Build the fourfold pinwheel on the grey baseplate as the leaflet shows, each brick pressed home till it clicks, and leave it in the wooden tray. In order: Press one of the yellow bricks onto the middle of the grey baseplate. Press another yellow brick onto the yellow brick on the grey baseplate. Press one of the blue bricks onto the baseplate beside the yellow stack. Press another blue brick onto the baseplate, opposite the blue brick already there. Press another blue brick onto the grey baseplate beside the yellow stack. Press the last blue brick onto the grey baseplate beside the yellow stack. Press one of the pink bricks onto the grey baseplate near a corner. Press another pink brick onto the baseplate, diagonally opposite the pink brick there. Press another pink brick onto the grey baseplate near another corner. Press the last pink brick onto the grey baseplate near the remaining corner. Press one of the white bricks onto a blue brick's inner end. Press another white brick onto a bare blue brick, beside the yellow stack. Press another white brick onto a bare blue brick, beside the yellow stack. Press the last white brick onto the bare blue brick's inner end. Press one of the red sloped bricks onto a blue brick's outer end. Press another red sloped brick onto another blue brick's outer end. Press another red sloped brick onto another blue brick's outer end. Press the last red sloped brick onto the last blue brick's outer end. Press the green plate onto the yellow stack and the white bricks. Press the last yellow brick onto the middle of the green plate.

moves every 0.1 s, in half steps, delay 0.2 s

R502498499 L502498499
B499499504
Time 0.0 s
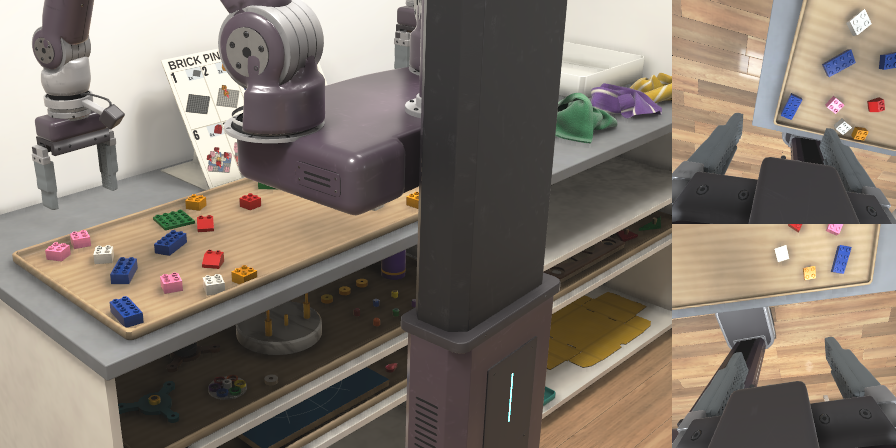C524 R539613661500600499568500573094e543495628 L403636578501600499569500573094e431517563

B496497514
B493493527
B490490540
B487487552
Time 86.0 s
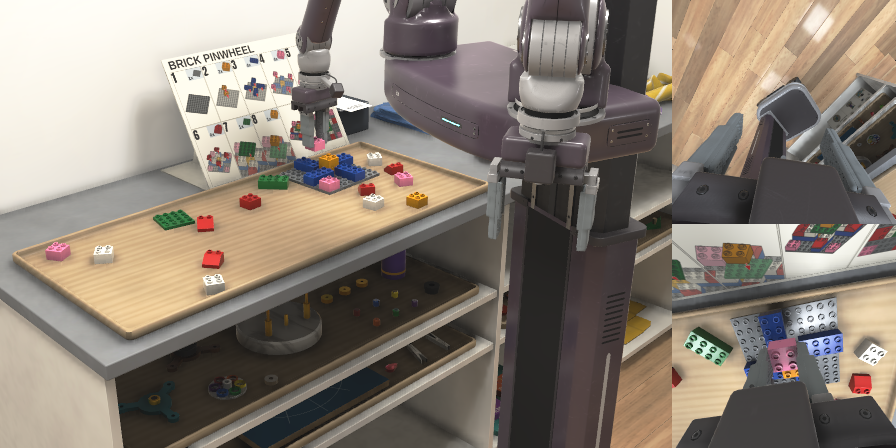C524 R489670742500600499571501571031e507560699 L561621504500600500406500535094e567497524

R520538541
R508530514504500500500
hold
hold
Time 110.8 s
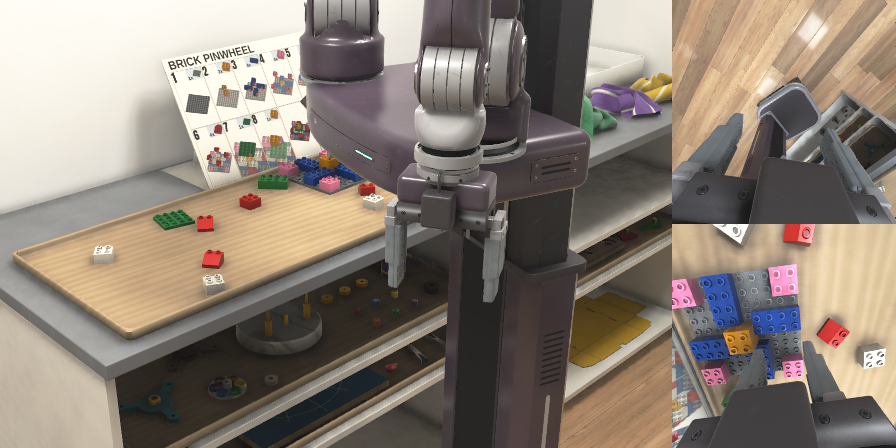C524 R500672718501600501577500436045e501558677 L529621474500600500406500535094e535498494

R403500414498474501500
R401498415498476501500
R402498417498476501500
R401500415498476501500
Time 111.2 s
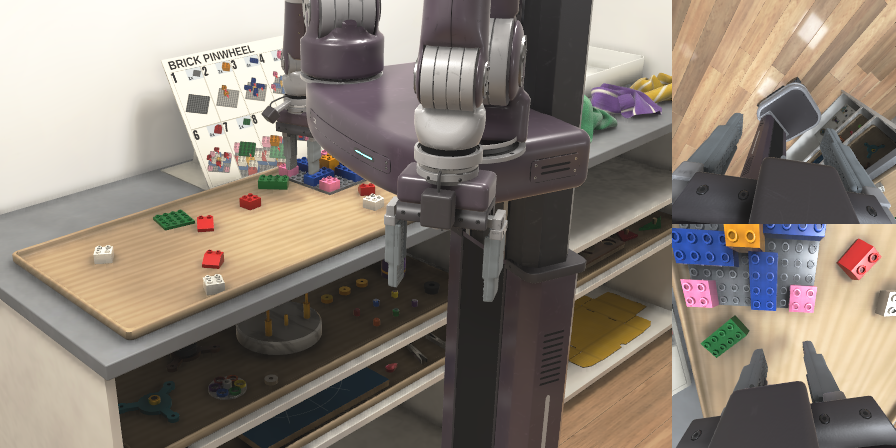C524 R480672701501600501587500451045e487552671 L529621474500600500406500535094e535498494

R402500417499476503500e430494452
R404498416499474503500e431496449
R404498416498474501500e431496445
R403498414498476501500e430500443
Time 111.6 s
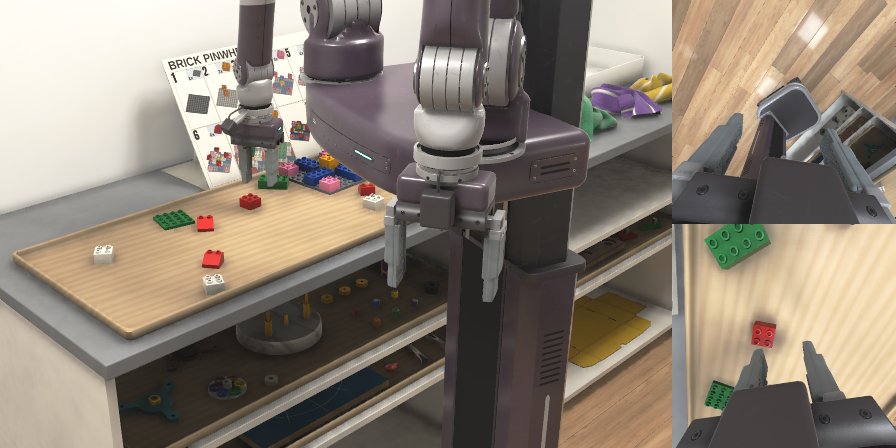C524 R459672683501600501594500467045e471549662 L529621474500600500406500535094e535498494

R403500414498476501500e432502439
R404500416498476501500e437504439
R404500416496476502500e444510435 Le500500500
R402498417497476504500
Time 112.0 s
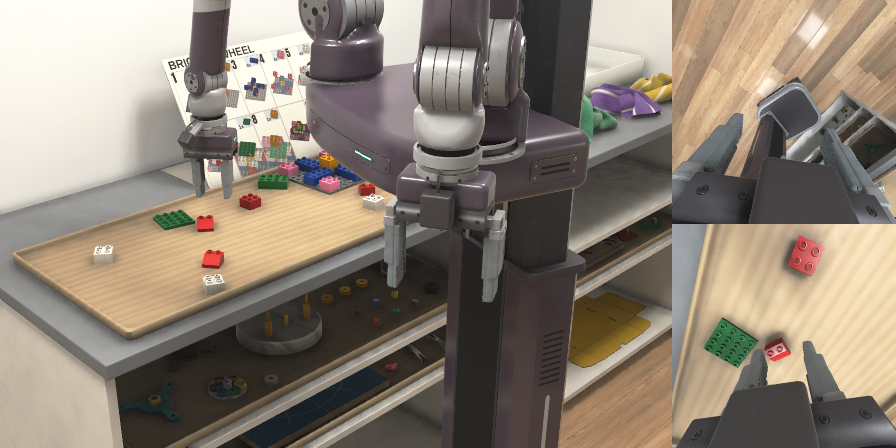C524 R438671665501600501599499485045e456549649 L529621473500600500406500535094e535498494

R401498415499476503500
R403500414498478501500
R404502416496482502500
R409506422496486502500
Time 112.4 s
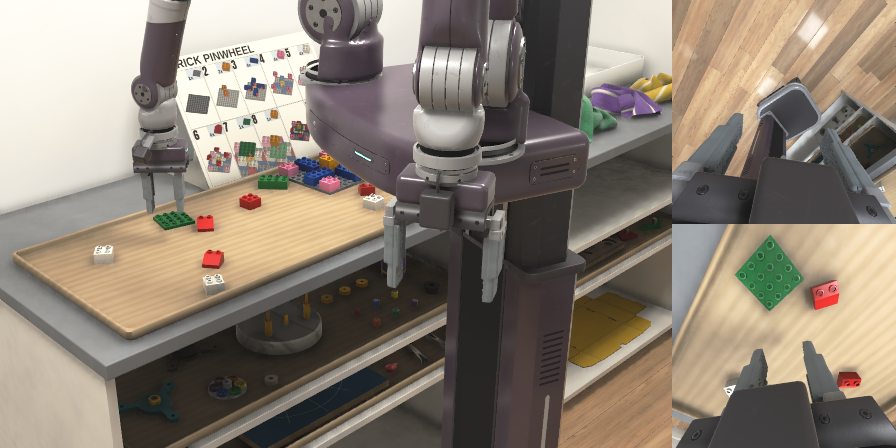C524 R418671648501600501600499503045e444551635 L529621473500600500406500535094e535498494

R418512429499490503500
R444522451
R471528472
R490518490
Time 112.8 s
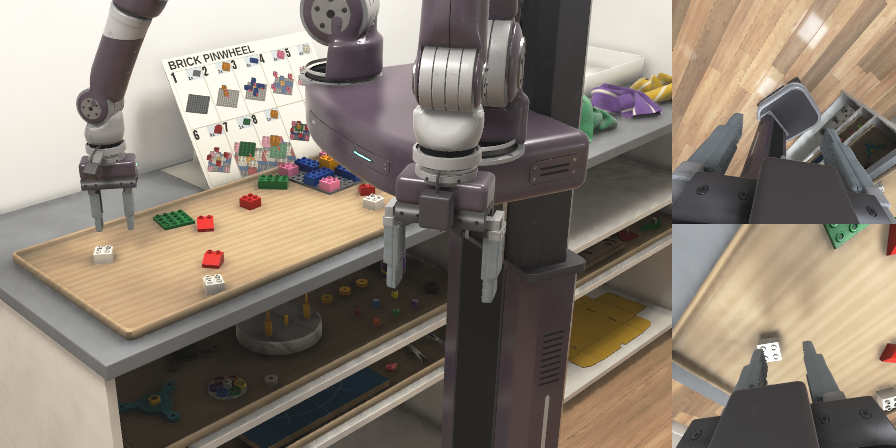C524 R398673631501600501599499514045e435558622 L529621473500600500406500535094e535498494

hold
R500498500
hold
hold
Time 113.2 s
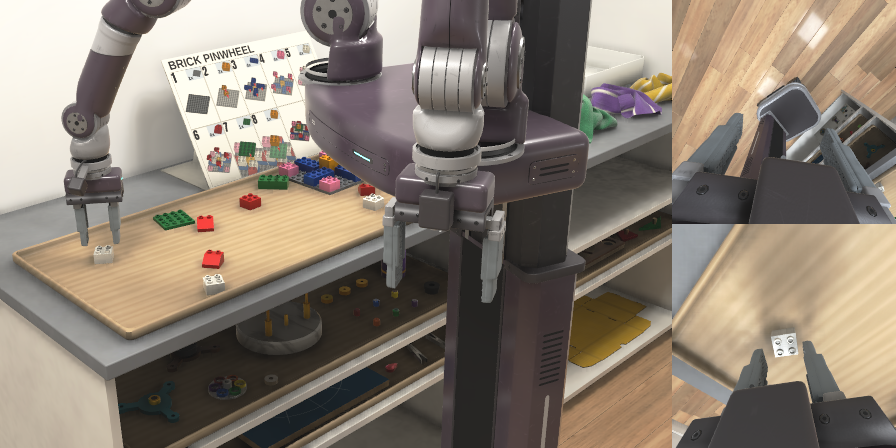C524 R394677628500600501599500514045e433563620 L529621473500600500406500535094e535498494

hold
hold
R503498501
hold
R503498501
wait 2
R503514501498502501500
R505528502497504499500
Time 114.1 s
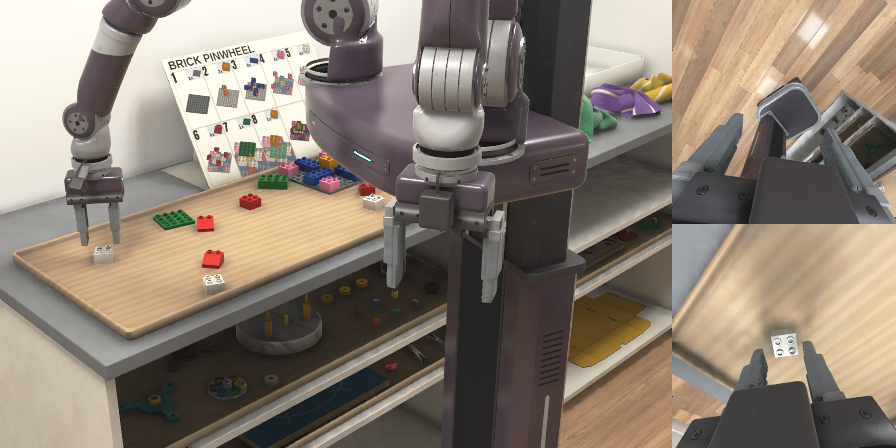C524 R394677628500600501599500514045e433563620 L529621473500600500406500535094e535498494

R505530502
R503522501
R502512499501500502500
hold
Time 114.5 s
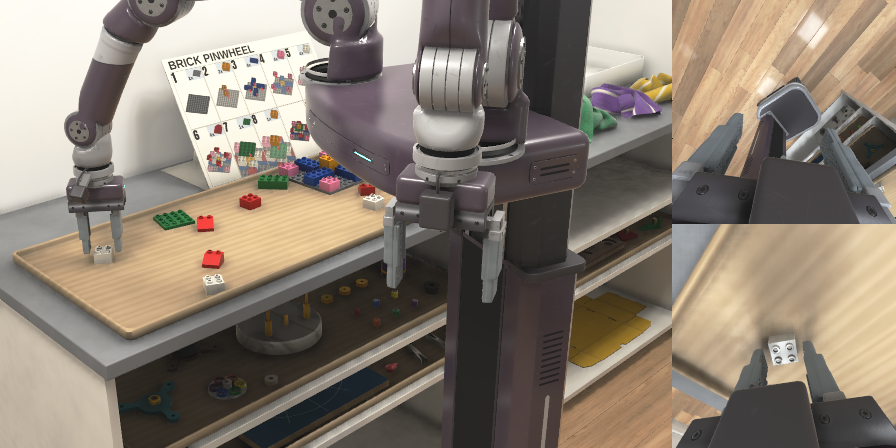C524 R395682628501600499599499512045e432567621 L529621473500600500406500535094e535498494

hold
hold
R503498501500500500460
R503498501500500500460
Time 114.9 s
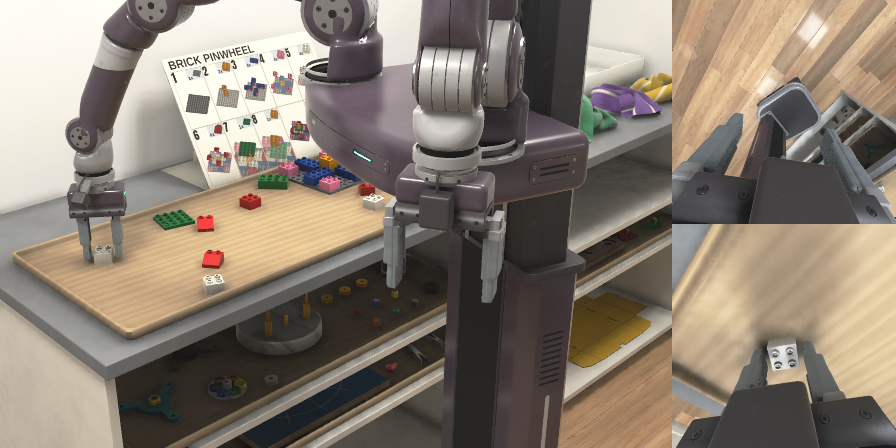C524 R395684628500600500599500512045e432569621 L529621473500600500406500535094e535498494

R503498501500500500467
hold
R502494499
R503474501
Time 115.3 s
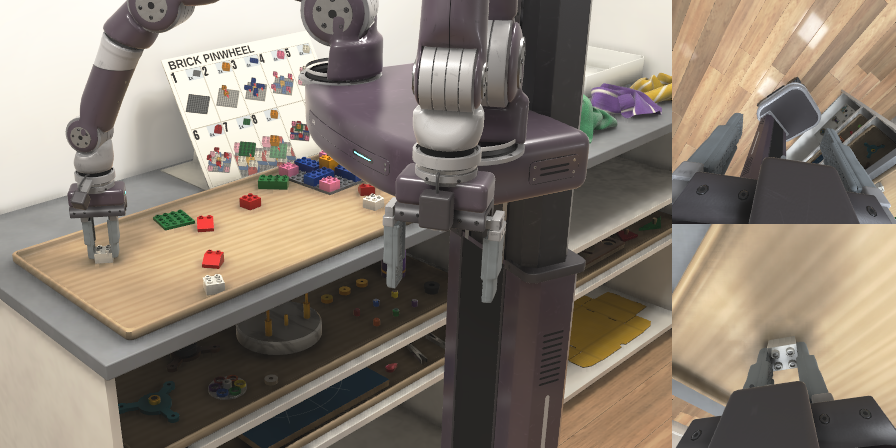C524 R395684628500600500599500512031e432569621 L529621473500600500406500535094e535498494

R508450507
R530430525500494500500
R552422545500490500500
R574440564499484498500
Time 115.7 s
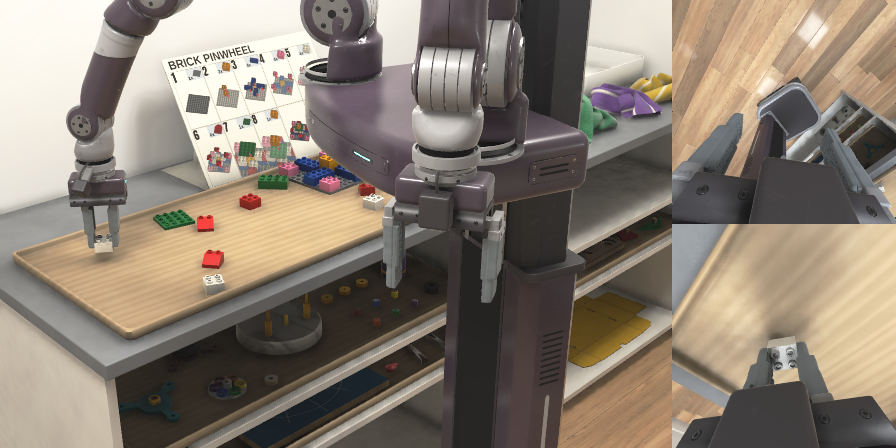C524 R396677629499600500599501513031e433563621 L528621473500600500406500535094e535498494

R585468576501478497500
R591488582501474497500
R594496583501474497500
R595498582502474499500
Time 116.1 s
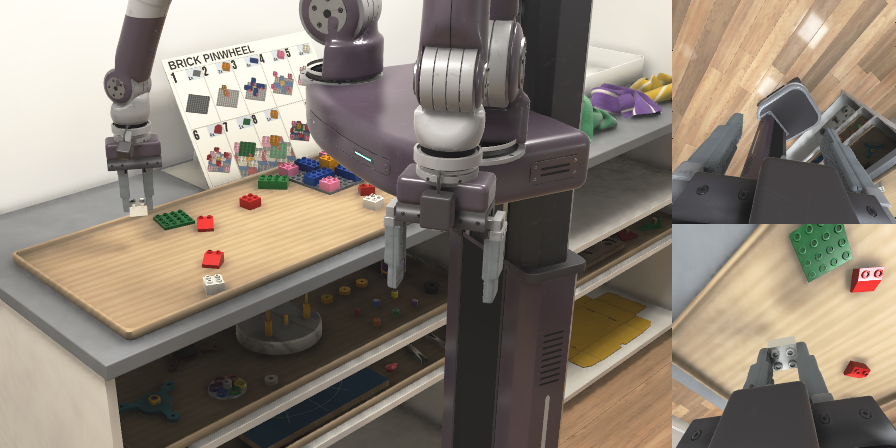C524 R412667643499600499596501527031e441549630 L529621473500600500406500535094e535498494

R595498582504474498500
R595498582504474498500
R595500582501474497500
R594500583501474497500
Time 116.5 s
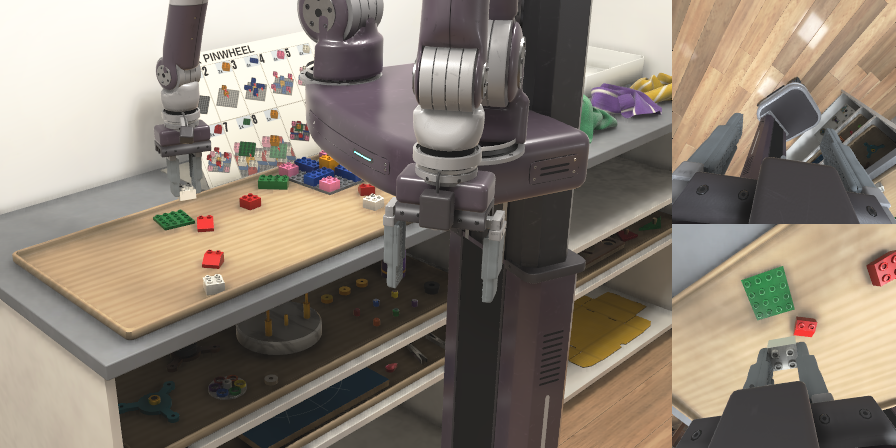C524 R431666661499600499589501545031e452545643 L529621473500600500406500535094e535498494

R595500585504474498500
R594498583504474498500
R593498581502474499500
R591500578501480497500
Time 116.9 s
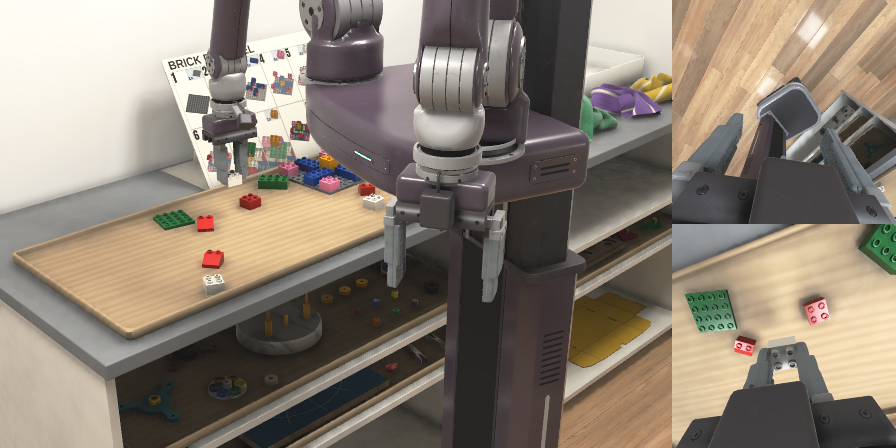C524 R451667679499600499579501561031e465545656 L529621474500600500406500535094e535498494

R581504569503486496500
R560508551
R538510532502498499500
R518506513
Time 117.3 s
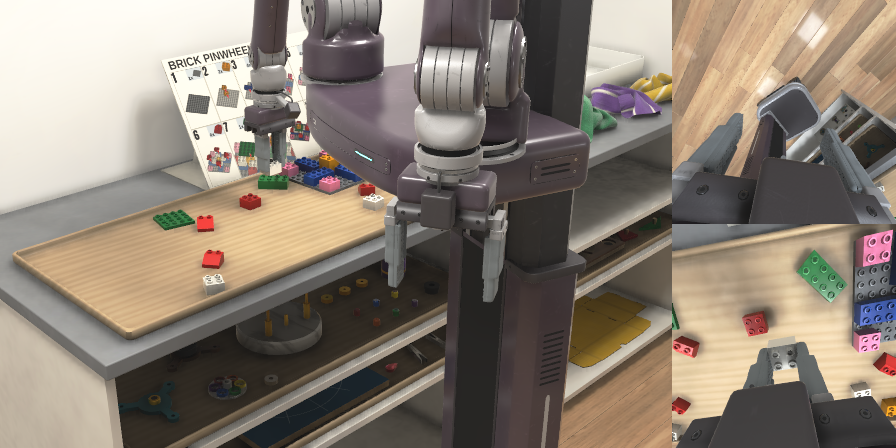C524 R468667695500600499570501571031e479547666 L529621474500600500406500535094e535498494

R505500504
hold
hold
hold
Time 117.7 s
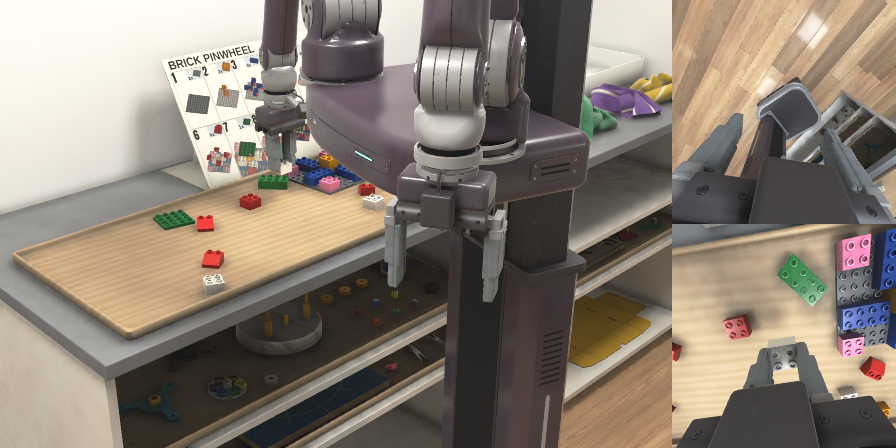C524 R472668698500600500570500571031e482549668 L529621474500600500406500535094e535498494

hold
R501500497
hold
hold
R499498498
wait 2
B497499500
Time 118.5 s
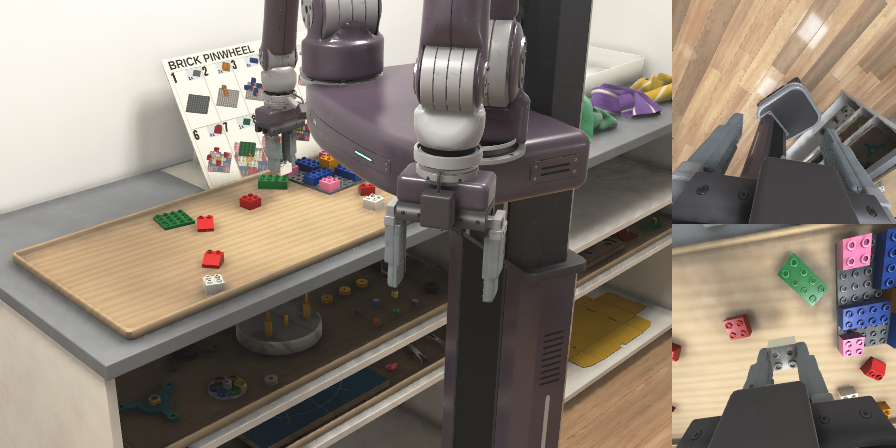C524 R472669698500600500570500571031e482549668 L529621474500600500406500535094e535498494

B487495500
B473491500
B460486500
B451483501
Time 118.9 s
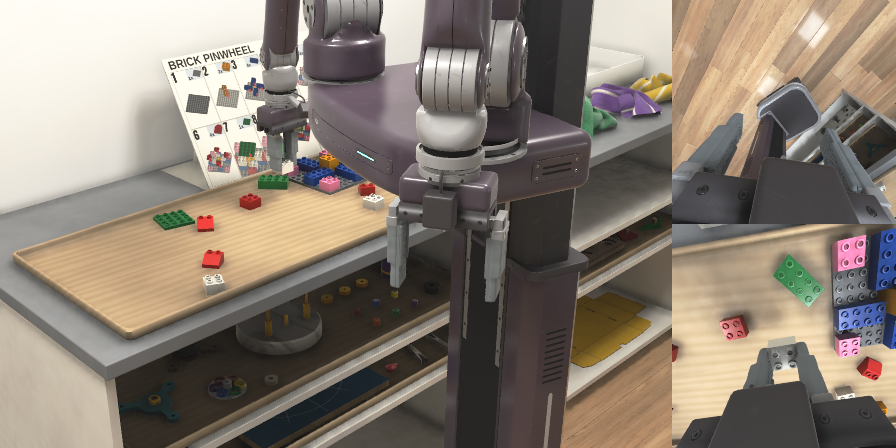C524 R473668700501600500570499571031e484549670 L530622475500600500406500535094e536498496

B445481501
B444481500
B449483500
B457485500
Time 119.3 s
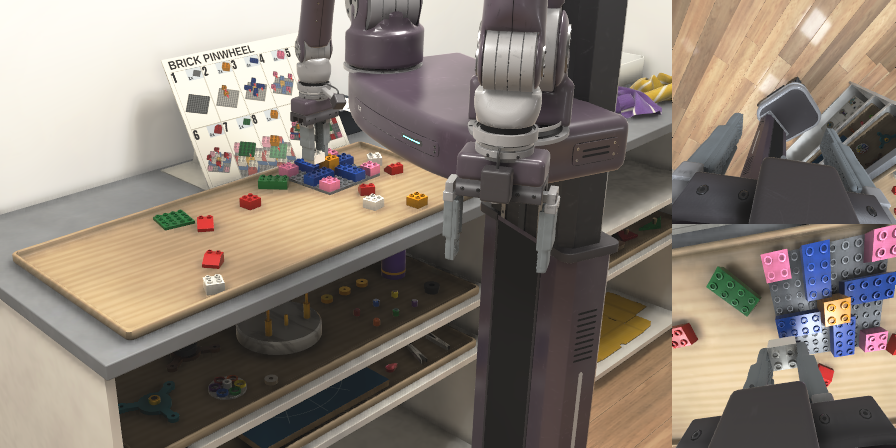C524 R491669717500600500570500572031e499549685 L549621492500600500406500535094e552498511

B468489500
B482494500
hold
hold
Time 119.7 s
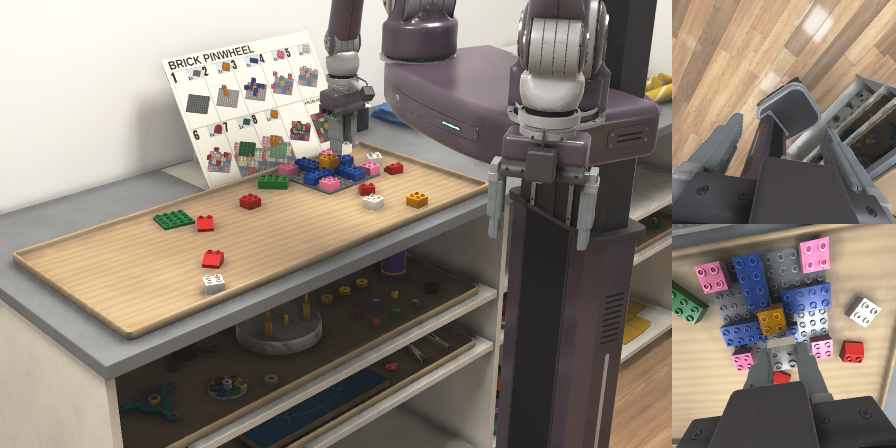C524 R504669729500600499570501572031e513549698 L562621505500600500406500535094e566498524

hold
hold
hold
hold
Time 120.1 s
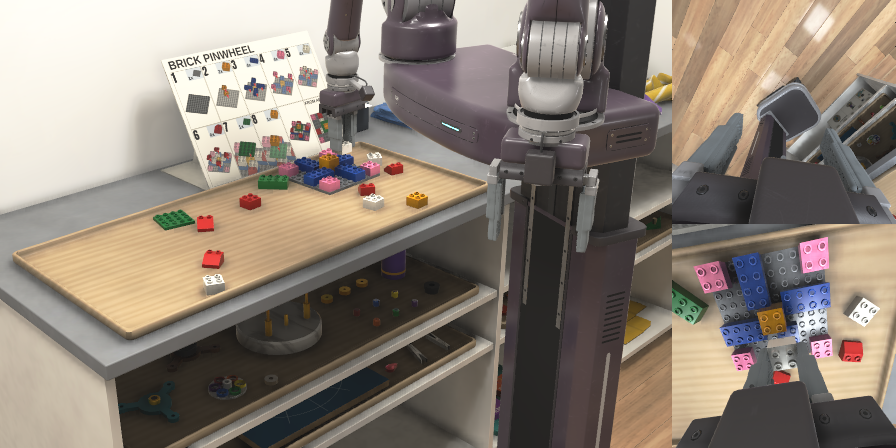C524 R504668728500600500570500572031e514549699 L561622504500600500406500535094e567498525

hold
hold
R503508496
R506518499
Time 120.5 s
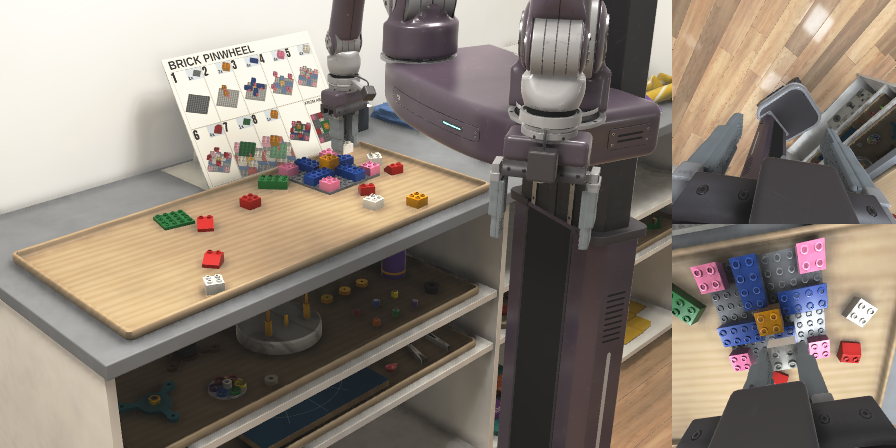C524 R504669729500600500570500572031e515549699 L562621505500600500406500535094e567498525

R504514500
hold
hold
hold
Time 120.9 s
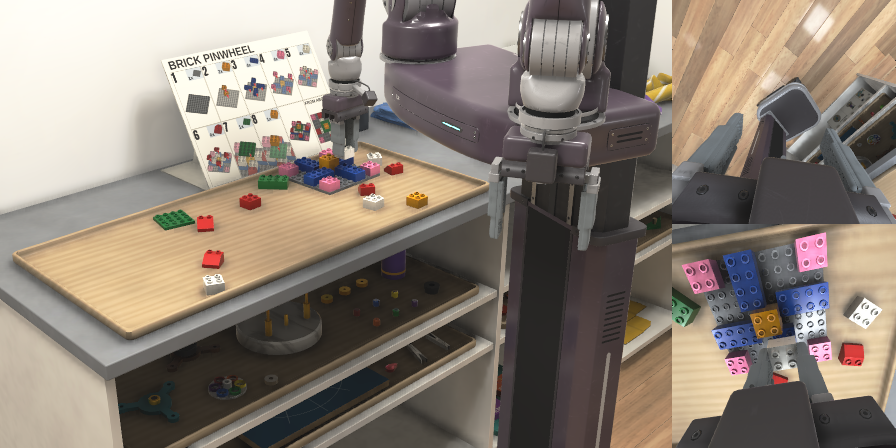C524 R505671729500600500570500572031e515552700 L562621505500600500406500535094e567498525

R502506499
R503514501
R501518502
R498516501
R498512501
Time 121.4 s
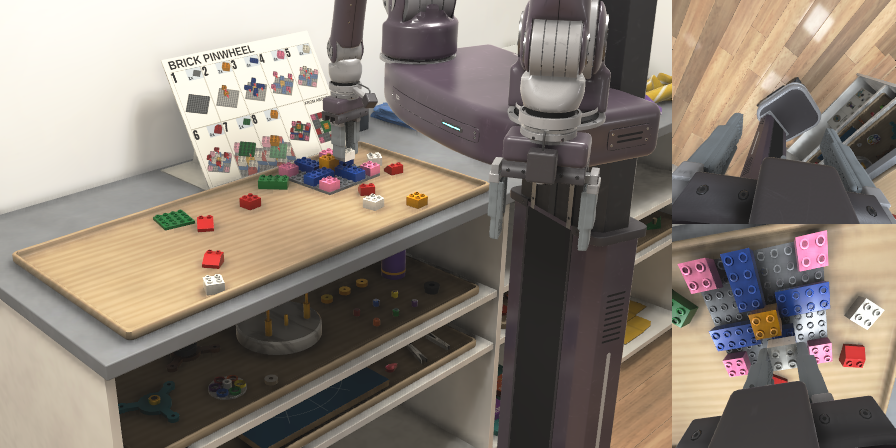C524 R505673729500600500570500572031e515553701 L562621504500600500406500535094e567498525

R500510500
hold
R500500500
R499500498
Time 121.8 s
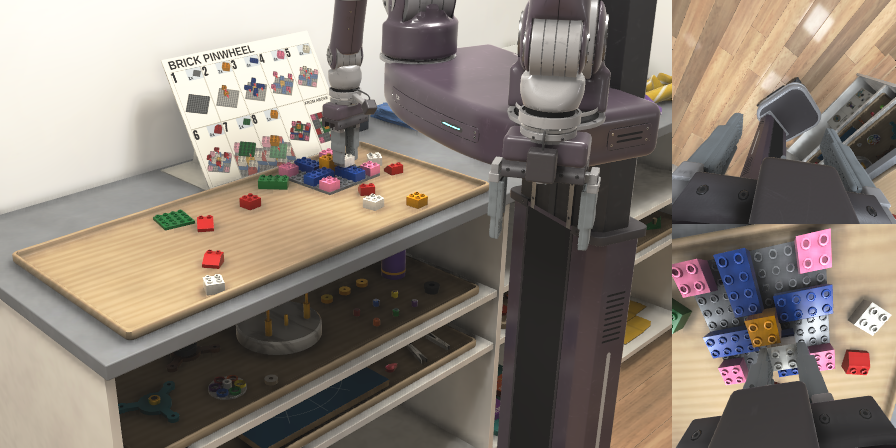C524 R505677729500600500570500572031e515556701 L562621505500600500406500535094e567498525

R498502496
R498510496
R499516498
R499510498
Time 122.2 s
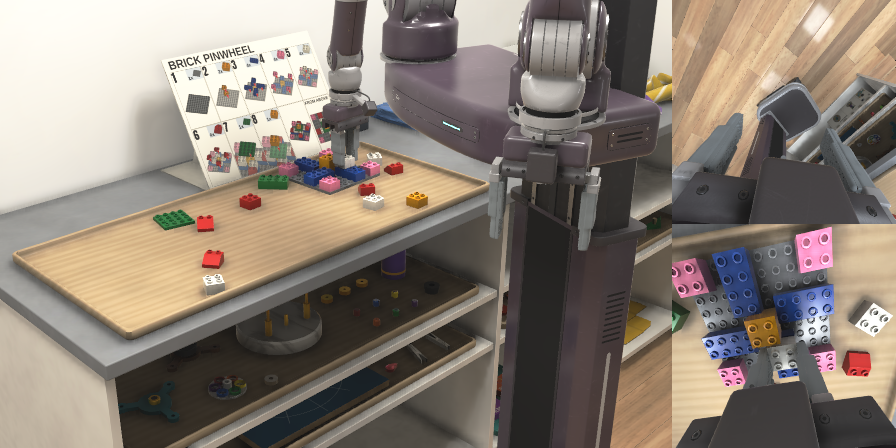C524 R505677730500600500570500572031e514557701 L562621505500600500406500535094e567498525

R499500498
hold
R499498498
hold
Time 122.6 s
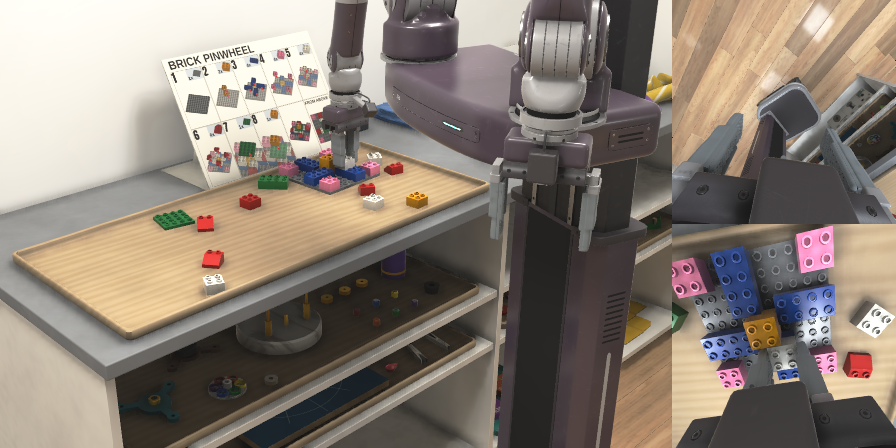C524 R505678730500600500570500572031e514558702 L562621504500600500406500535094e567498525

hold
hold
R501498497500500500514
hold
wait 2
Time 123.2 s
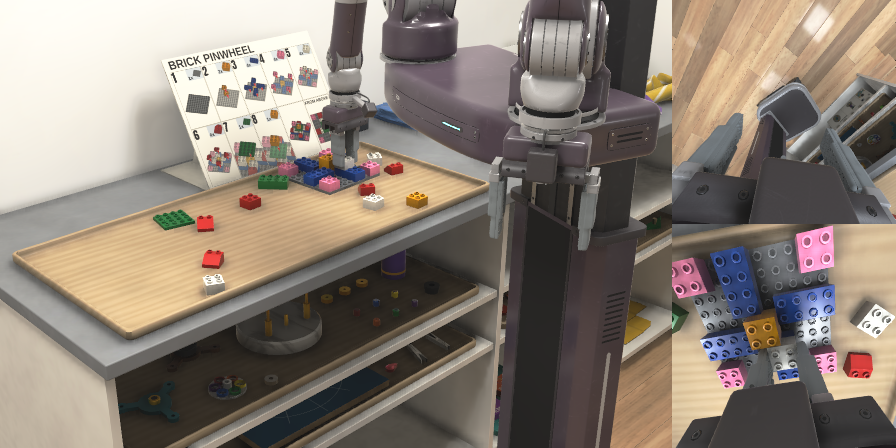C524 R505678730500600500570500572032e514558702 L562621505500600500406500535094e567498525

R499488498
R499468498
R506458481
R519464446
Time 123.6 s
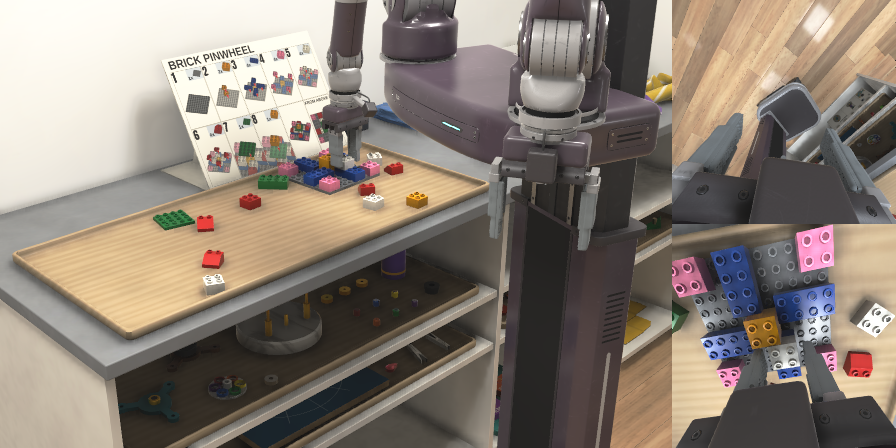C524 R505677729500600500570500572045e514557701 L562621505500600500406500535094e567498525

R530478417500498500500
R535490401500496500500
R535498394500494500500
R536502391500492500500e513486465
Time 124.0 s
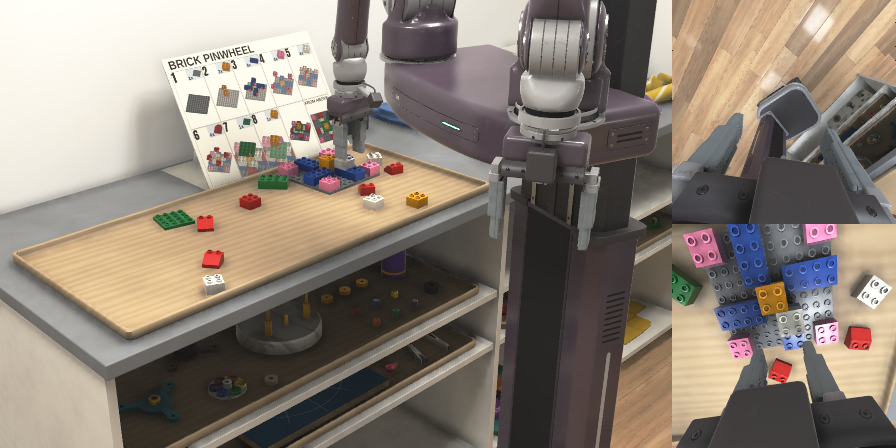C524 R508670720500600500569500572045e516547697 L562621505500600500406500535094e567498525

R534508397499492498500
R530518408497494499500
R522528433497496499500
R511534466500498500500
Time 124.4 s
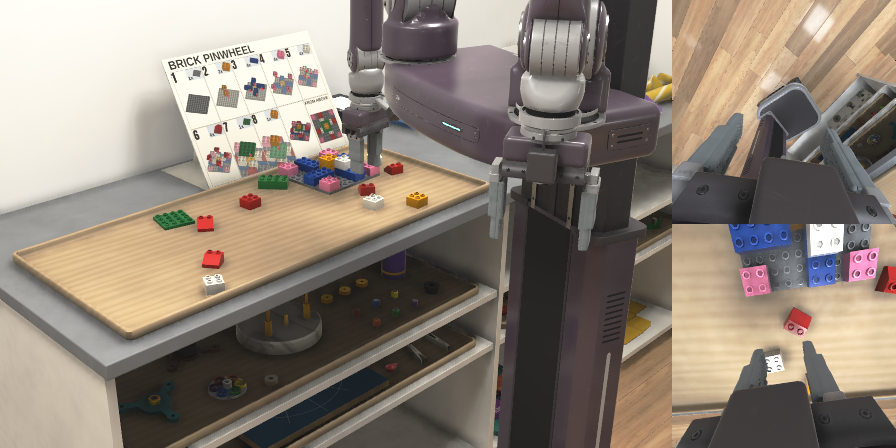C524 R516671697500600501566499576045e519544690 L562621504500600500406500535094e568498525

R503526489
R501512497
hold
hold
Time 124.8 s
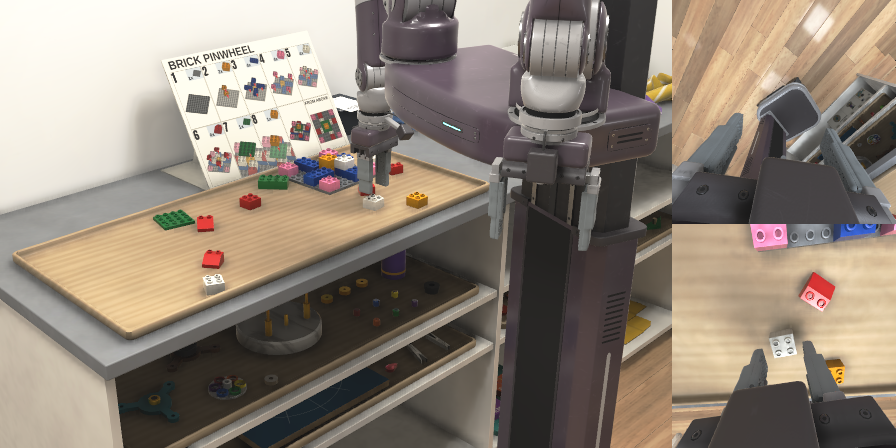C524 R519677688500600500564500577045e519550690 L562621504500600500406500535094e568498525

hold
R497514499500496500500
R496528500499494498500
R497530499
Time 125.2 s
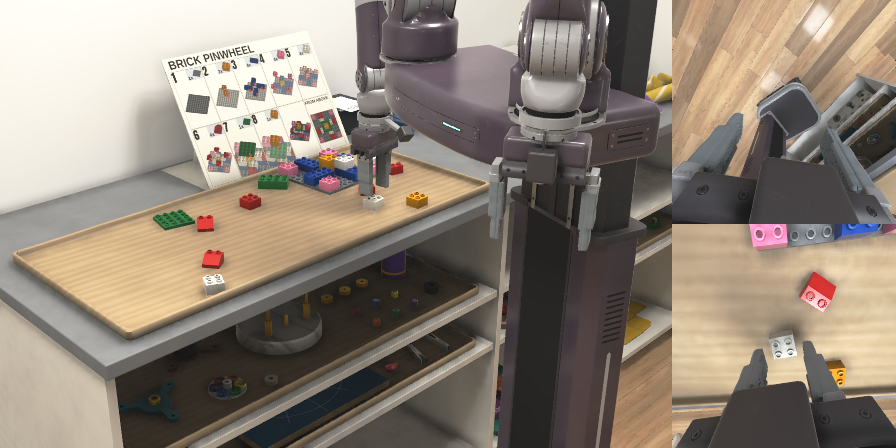C524 R519677688500600500564500577045e519550690 L562621504500600500406500535094e568498525

R499524498500498500500
R500512500
R500502500
hold
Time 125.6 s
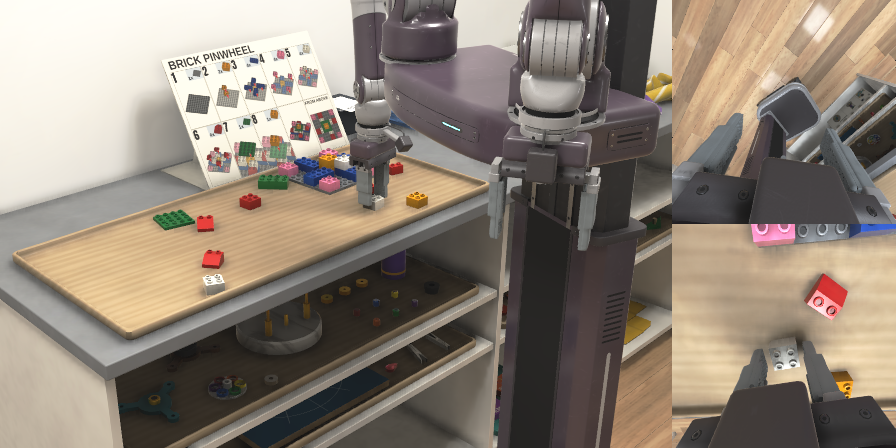C524 R519683688500600500562500579045e518557692 L562621505500600500406500535094e568498525

hold
R499500498500500500460
R500500500500500500460
R502498499500500500460
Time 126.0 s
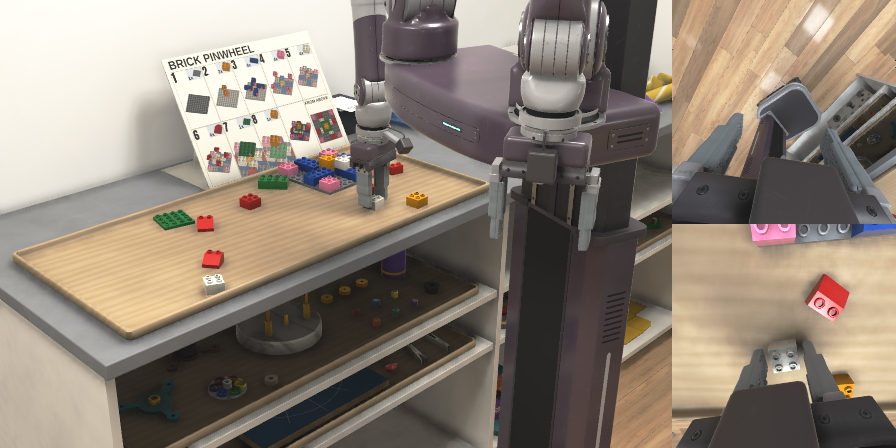C524 R519684688500600500561500579045e518557692 L562621504500600500406500535094e568498525

R502498499500500500490
R499494498500500500490
R495472503500500500490
R489448513
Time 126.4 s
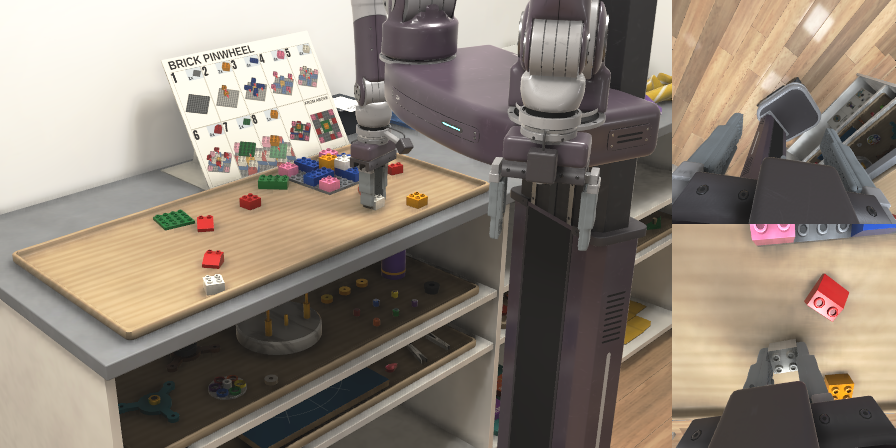C524 R519684688500600500562500579031e518557692 L562621504500600500406500535094e567498525

R471438543500504500500
R452438574500506500500e479444507 Le500502500
R438458595500506500500e470468521
R431482607500508500500e469498526
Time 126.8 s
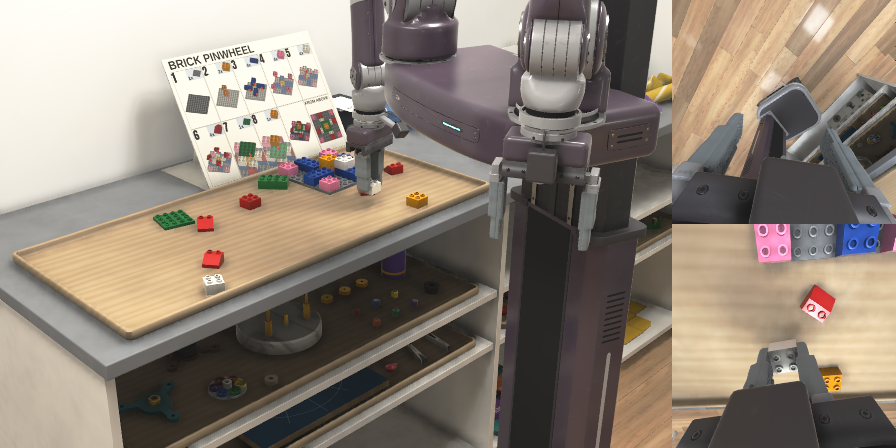C524 R516675692500600500562500578031e517548690 L562621504500600500406500535094e567498525

R426494611500508500500
R426496607501508502500
R431498602501506502500
R436500592501506502500
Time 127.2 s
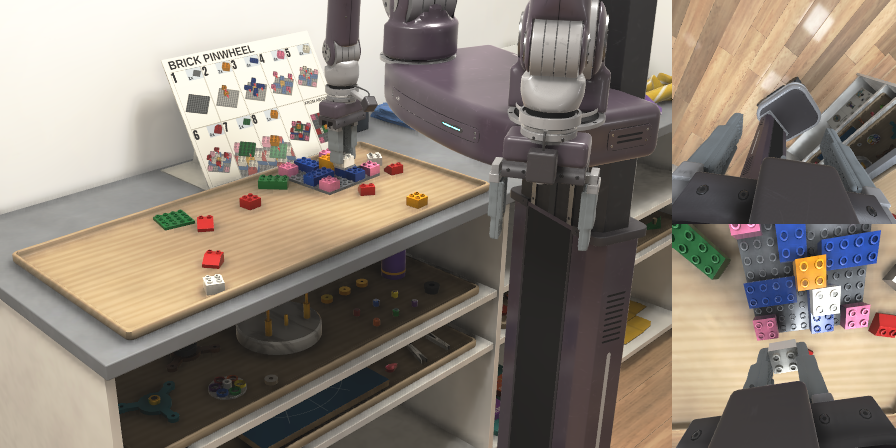C524 R502669714501600499566500575031e510546695 L562621505500600500406500535094e568498526

R452506570
R471510543
R487506518
R496500505
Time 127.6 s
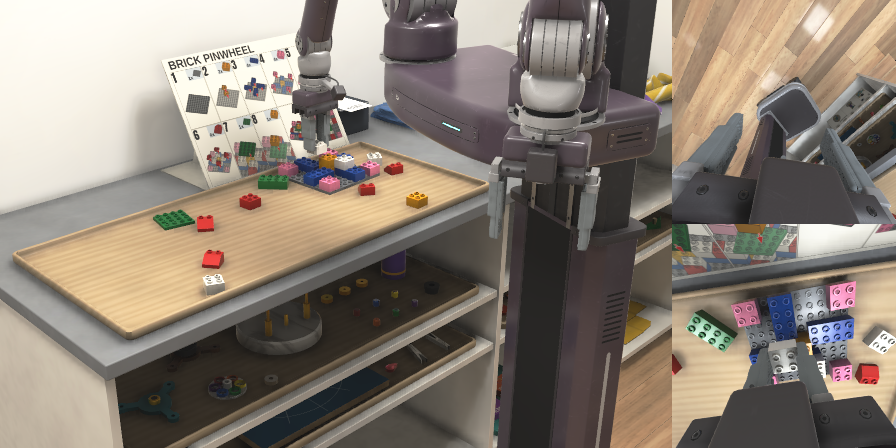C524 R488670733501600499569500572031e505554700 L562621505500600500406500535094e568498526

hold
hold
R504508498
R504516495501500502500
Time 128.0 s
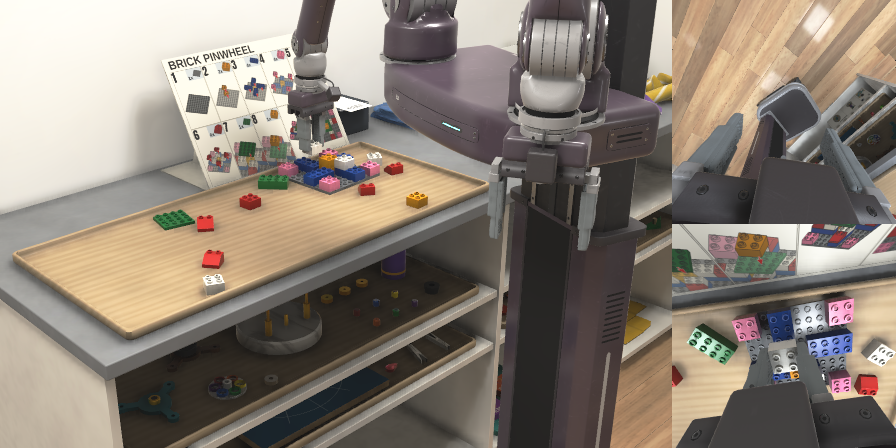C524 R486671736500600500570500572031e504557701 L562621504500600500406500535094e568498526

R504518495
R504516495
R503514496
R501510497
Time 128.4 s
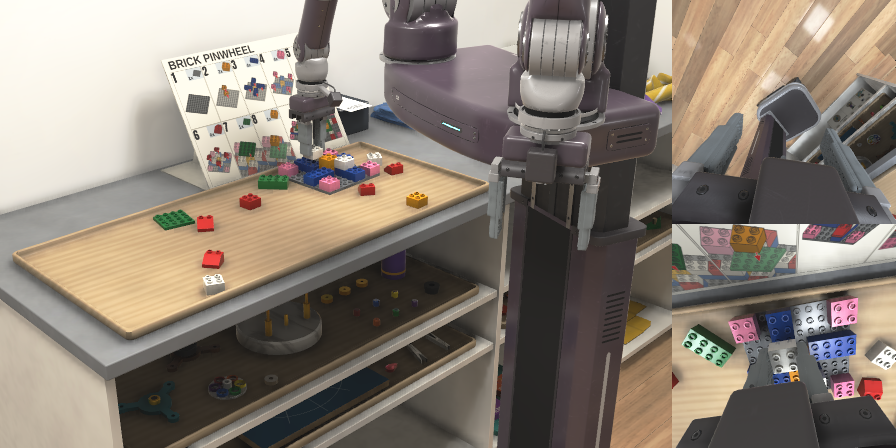C524 R487674736499600500570500572031e504559702 L562621505500600500406500535094e568498526

R501506497
R501502497
R502500499
R503502501
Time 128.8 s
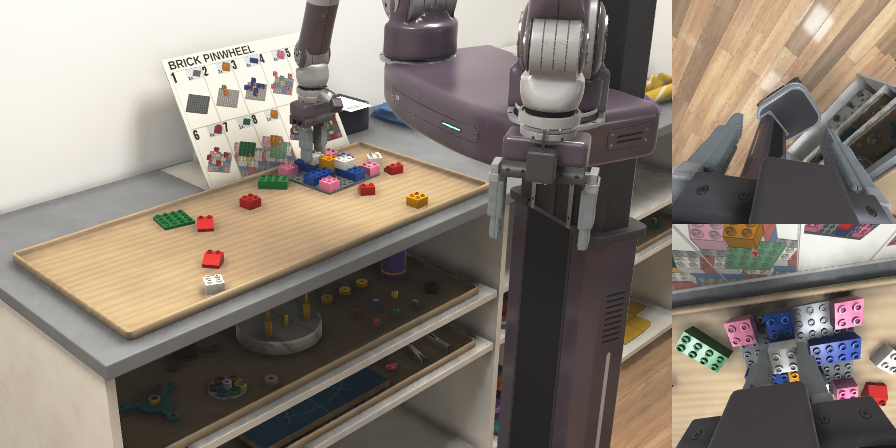C524 R487677736499600500570500572031e504561702 L562621505500600500406500535094e568498526

R502510499
R501516497502500499500
R501510497
R501502497
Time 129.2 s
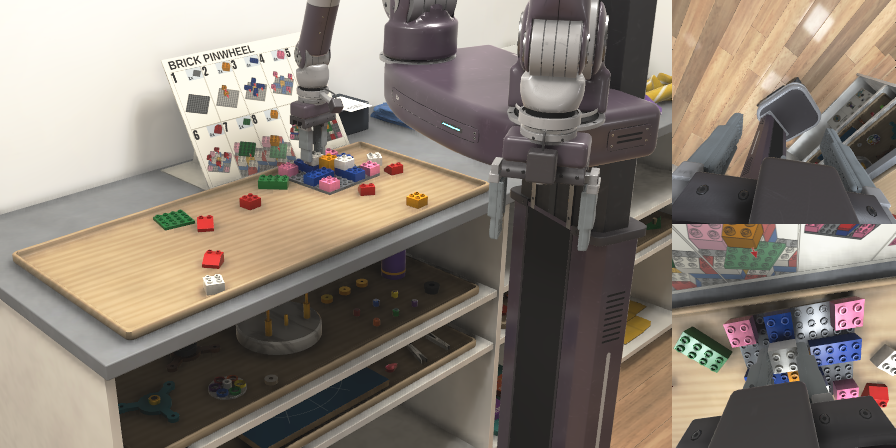C524 R487677736499600500569501572031e504562702 L562621504500600500406500535094e568498526

R501500497
hold
hold
R502500499500500500514
